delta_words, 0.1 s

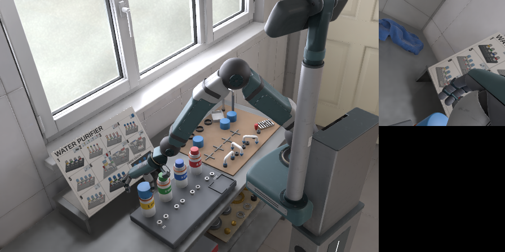R -255 986 1007, -12 99 0, -99 -12 1, 75, tips 15 -1 124, 21 88 126, 4 89 126. Base. Camera 1166, -4 57 82, 100 6 0

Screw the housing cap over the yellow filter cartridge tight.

R left 27 near 13 ccw 1 close 7t501508501m500500499 B500500500
